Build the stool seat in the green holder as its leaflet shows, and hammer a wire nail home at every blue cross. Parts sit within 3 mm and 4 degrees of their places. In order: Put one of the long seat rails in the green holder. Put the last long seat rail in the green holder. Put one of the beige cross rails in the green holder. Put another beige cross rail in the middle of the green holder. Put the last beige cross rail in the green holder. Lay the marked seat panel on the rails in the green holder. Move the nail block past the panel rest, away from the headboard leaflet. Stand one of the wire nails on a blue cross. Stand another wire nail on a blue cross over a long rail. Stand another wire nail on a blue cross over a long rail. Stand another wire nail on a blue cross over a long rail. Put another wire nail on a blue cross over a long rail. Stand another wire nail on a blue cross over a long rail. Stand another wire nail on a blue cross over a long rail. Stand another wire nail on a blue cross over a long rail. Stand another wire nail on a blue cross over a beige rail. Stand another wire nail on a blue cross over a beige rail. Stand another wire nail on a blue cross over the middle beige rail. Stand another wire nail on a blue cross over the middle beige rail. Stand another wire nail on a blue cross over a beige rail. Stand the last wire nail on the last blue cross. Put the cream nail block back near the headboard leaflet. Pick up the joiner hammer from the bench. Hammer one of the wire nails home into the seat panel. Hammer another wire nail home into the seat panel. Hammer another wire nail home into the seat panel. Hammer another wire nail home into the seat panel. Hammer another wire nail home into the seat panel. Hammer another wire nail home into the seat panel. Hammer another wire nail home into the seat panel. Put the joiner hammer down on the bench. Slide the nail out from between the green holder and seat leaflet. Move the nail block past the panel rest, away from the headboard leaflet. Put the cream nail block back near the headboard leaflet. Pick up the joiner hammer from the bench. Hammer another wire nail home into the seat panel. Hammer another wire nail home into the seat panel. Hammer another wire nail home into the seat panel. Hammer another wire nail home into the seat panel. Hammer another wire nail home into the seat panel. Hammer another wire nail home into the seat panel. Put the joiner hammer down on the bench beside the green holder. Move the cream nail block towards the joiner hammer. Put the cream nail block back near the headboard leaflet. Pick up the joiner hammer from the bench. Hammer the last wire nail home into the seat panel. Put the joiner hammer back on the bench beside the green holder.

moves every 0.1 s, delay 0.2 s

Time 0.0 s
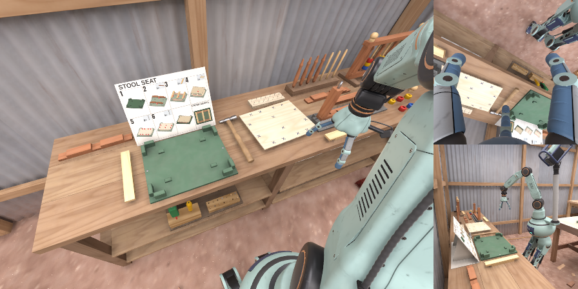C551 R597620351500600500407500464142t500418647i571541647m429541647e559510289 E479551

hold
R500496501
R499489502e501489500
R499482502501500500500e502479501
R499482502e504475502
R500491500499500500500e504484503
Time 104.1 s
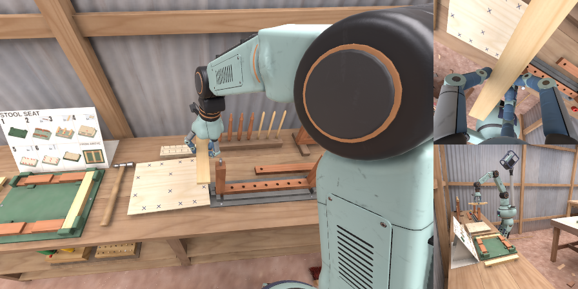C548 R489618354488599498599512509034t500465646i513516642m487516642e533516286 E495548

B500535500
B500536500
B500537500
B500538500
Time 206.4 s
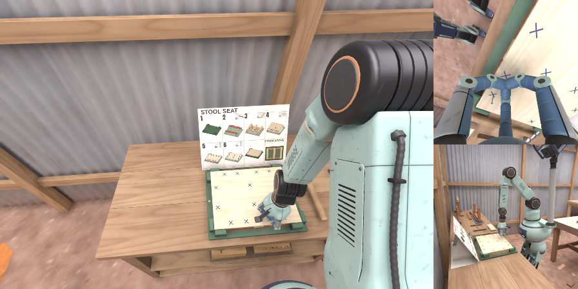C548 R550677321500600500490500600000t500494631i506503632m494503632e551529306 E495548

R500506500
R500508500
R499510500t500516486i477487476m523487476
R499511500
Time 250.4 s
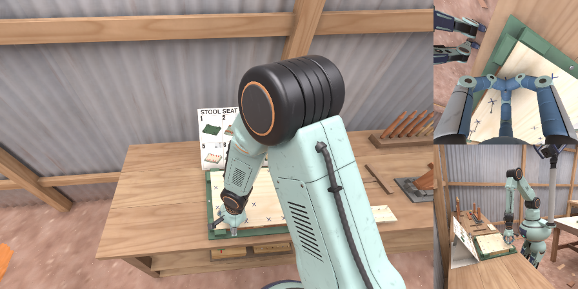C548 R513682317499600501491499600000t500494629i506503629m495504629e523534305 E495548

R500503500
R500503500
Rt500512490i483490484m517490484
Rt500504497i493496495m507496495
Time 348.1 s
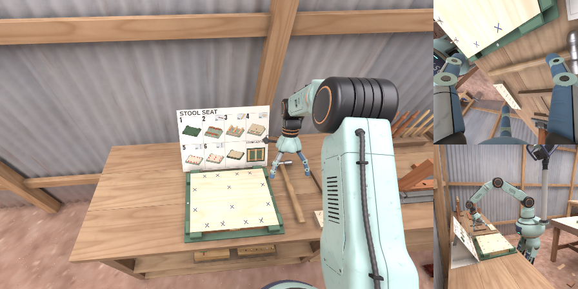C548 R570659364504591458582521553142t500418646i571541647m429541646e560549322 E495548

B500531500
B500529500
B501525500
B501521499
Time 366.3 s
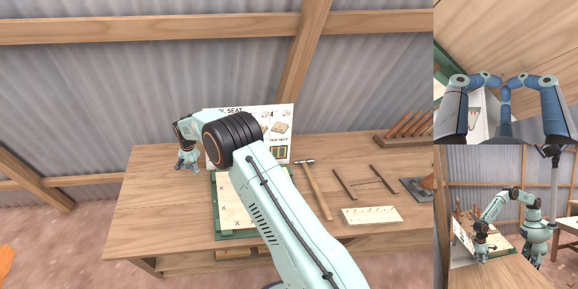C548 R468680380500600500442500582010t500484631i511506631m490505631e507568319 E495548

R502504502
R505511503
R507515504
R506514504
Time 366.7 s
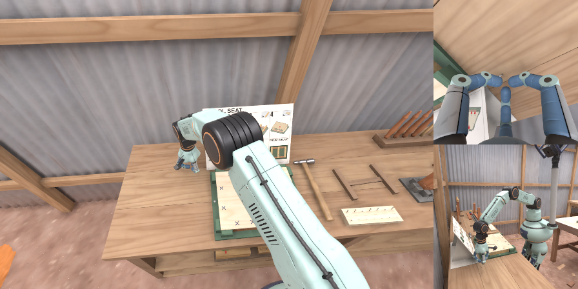C548 R469681380500600500442500582013t500485632i512507633m488507632e508569320 E495548

R505511502
hold
hold
hold
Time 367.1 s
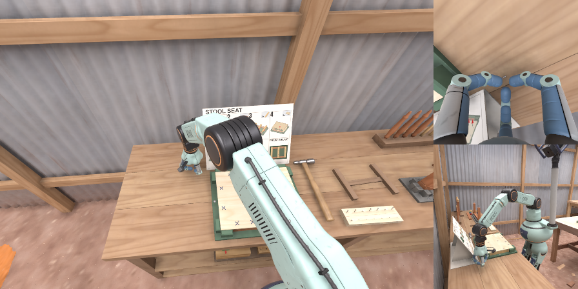C548 R471687381500600500442500581014t500485632i513507633m488507633e508573321 E495548

hold
R500501501
R500503501
R500505500
R500505500
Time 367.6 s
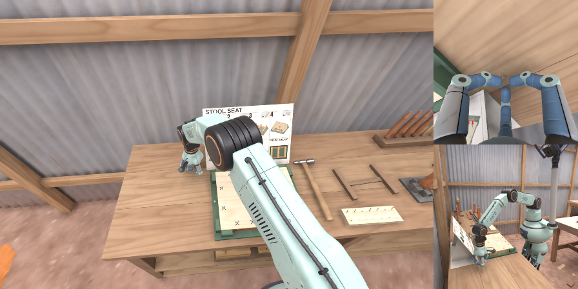C548 R471687382500600500442500582014t500485632i513507633m488507633e508573321 E495548

R500505500
R500506501
R500506501
R500506500
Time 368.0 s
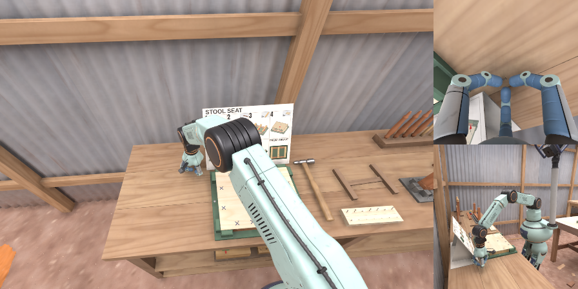C548 R472689382500600500442500582014t500485632i513508633m488507633e508575322 E495548

R500505500
R500504500
R500504500
R500504500
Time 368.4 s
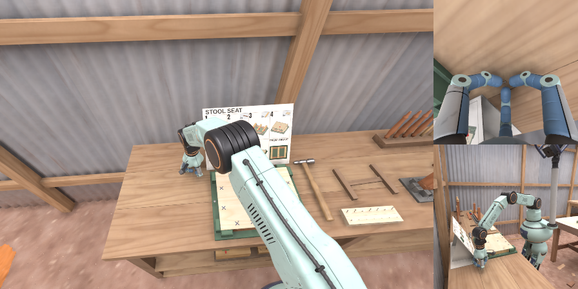C548 R471692382500600500442500582014t500485632i513508633m488507633e508577322 E495548

R500504500
R500500500
Rm499501500
hold
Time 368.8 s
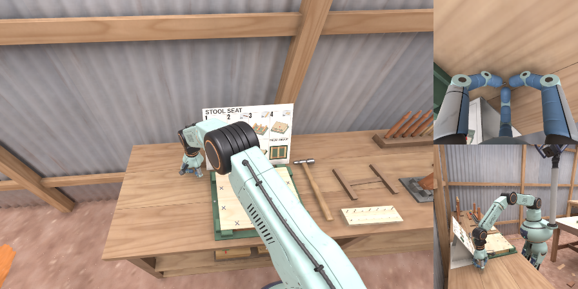C548 R471693382500600500442500582013t500485632i513507632m488507632e508578323 E495548

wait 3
R500499500
R500499499
hold
R499500499
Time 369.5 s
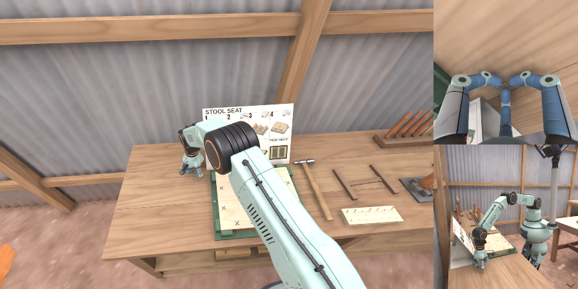C548 R471692382500600500442500582014t500485632i513507633m487508632e508578322 E495548

R499501499
R500501499
hold
hold
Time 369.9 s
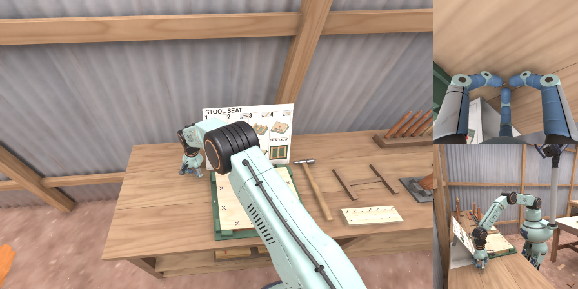C548 R471692381500600500442500582014t500485632i513507633m487508632e508577322 E495548

hold
Rt500505500i496497500m504498500
hold
Rt500505500i495497500m504498500
Rt500505500i495498500m504497500
Rt500504500i495498500m504497500
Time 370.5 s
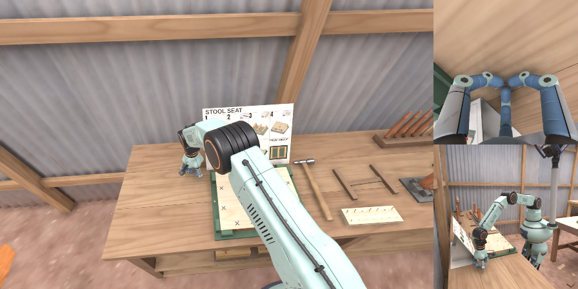C548 R471693381500600500442500582008t500489633i511506633m489507632e508577322 E495548

Rt500505500i495498500m504497500
R500501500m504497500
Rt500502498i497498497m502499498
Rt500504496i495497495m504498496
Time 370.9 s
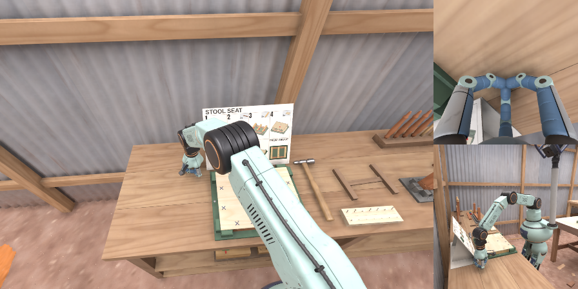C548 R471692381500600500442500582000t500493633i507504634m493504633e508577322 E495548

hold
Rt500505497i493496496m505497497
Ri494496497m504497497
Rt500503499i496497498m503498498
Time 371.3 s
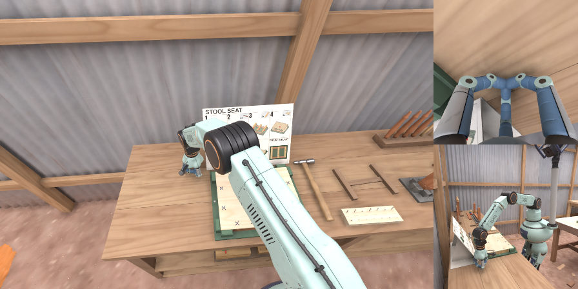C548 R471693381500600500442500582000t500493632i506504633m494504632e508577322 E495548

Ri496497497m503497498
Rt500504498i495497496m504497497
R500499500
R500496500
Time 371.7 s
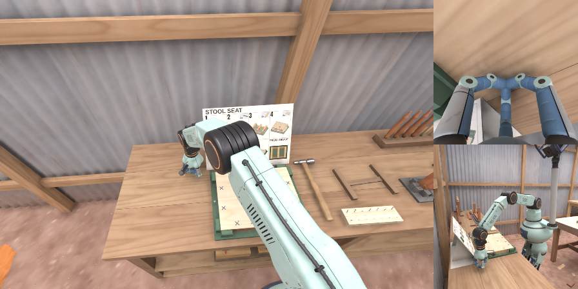C548 R471692381500600500442500582000t500494633i506504633m494504633e508577322 E495548

R500493500t500503498
R500490500i496497497m503497498
R500488501
R500486501m503498498
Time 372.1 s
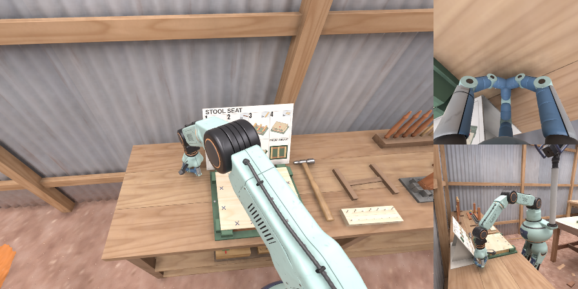C548 R471690381500600500442500582000t500494633i506504633m494504633e508576322 E495548

R500488500
hold
hold
hold
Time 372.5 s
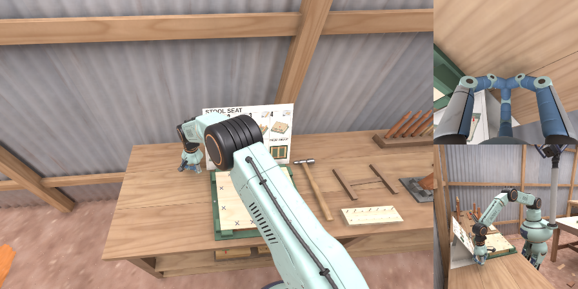C548 R471685381500600500442500582000t500494633i506504633m494504633e508572321 E495548

hold
hold
R500489500
R500477500
R500464500
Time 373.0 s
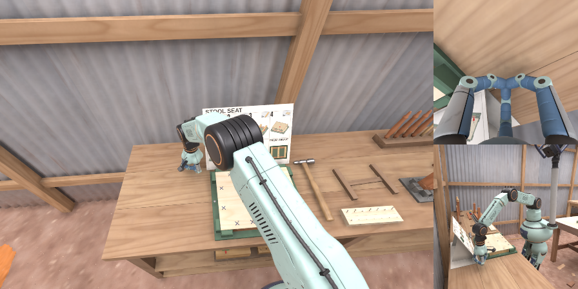C548 R471685381500600500442500582000t500494633i506504633m494504633e508572321 E495548

R502456499
R512455495500502500500
R524462490499504500500
R538477484499505500500
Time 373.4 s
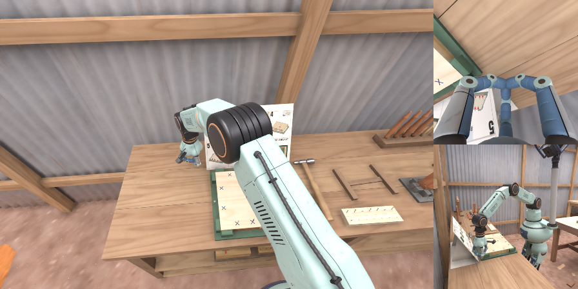C548 R472671381500600500442500582000t500494633i506504633m494504633e510562318 E495548

R548493479499507499500i495497496m504497497
R554499477499508499500m503498497
R554500477500508500500m504498497
R554500477500508500500m504497497
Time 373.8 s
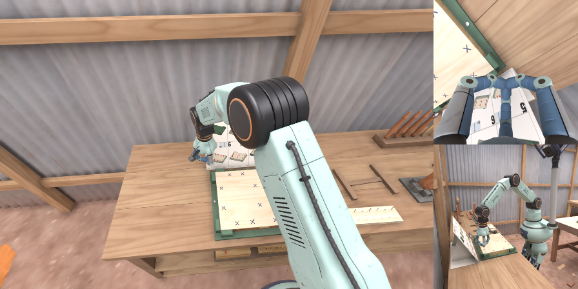C548 R487660375500600500449500586000t500494633i506504633m494504633e520545313 E495548

R553500477499508499500t500504498i494496496m505497497
R553500477499508499500t500503498i495496496m504497497
R553500477500508499500
R554500477500508499500t500504497i494496495m505497496
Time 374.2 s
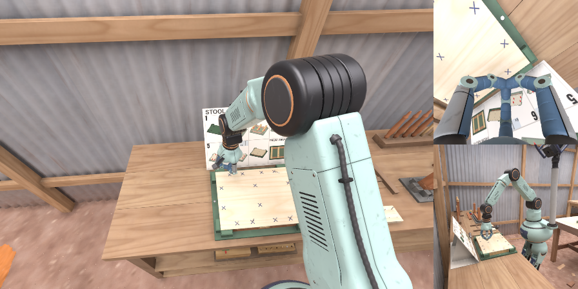C548 R514660364500600500461500592000t500494633i506504633m494504633e532534309 E495548

R554500477499508500500
R553500477499508500500
R552500478499508499500
R553500478499508499500
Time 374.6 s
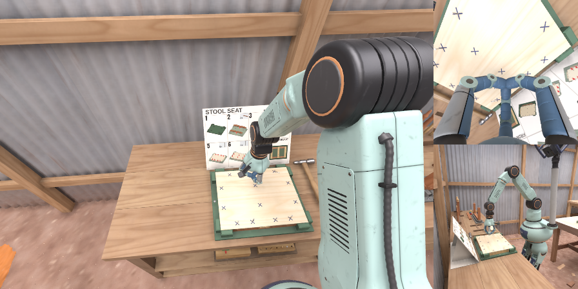C548 R538660354499600500473500596000t500494633i506504633m494504633e544527304 E495548

R553500477500508499500
R553500477500508499500
R553500478500508499500
R553500478499508499500
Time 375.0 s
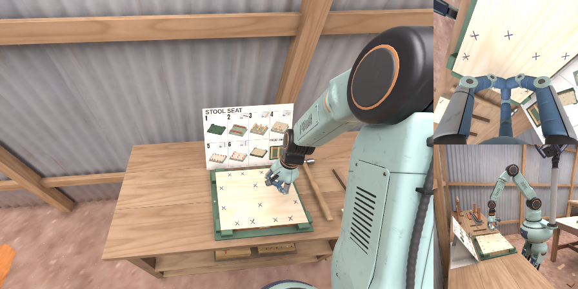C548 R561660344499600500485500599000t500494633i506504633m494504633e555523300 E495548

R554500477499508499500
R554500477500508499500
R553500478500508499500
R553500478499508499500
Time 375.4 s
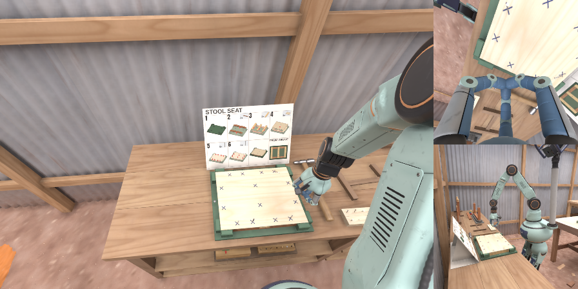C548 R582660336500600500495500600000t500494633i506504633m494504633e567522296 E495548

R553500478499508499500
R548501480500507499500
R541503483500506499500
R527509489499504499500
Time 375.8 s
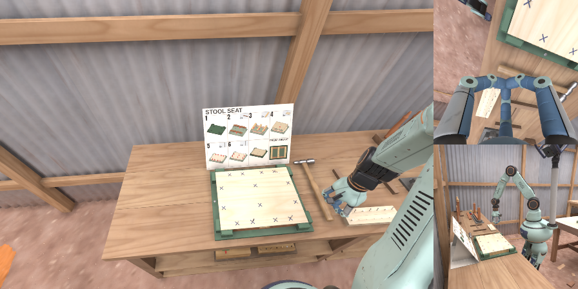C548 R608660325500600500509500600000t500494633i505504633m494504633e579522291 E495548

R513514495
R505511499
hold
hold
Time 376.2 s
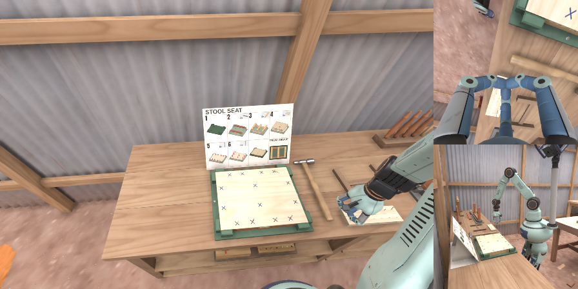C548 R618664320500600499514501599000t500494633i505504633m494504633e588525291 E495548

hold
B500499500
B500496500
B500491500
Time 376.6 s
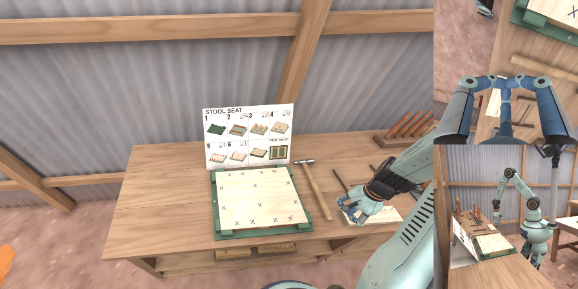C548 R618665321500600499514501599000t500494633i505503633m494504633e588526291 E495548

B500486500
B500482500
B499478500
B499474500
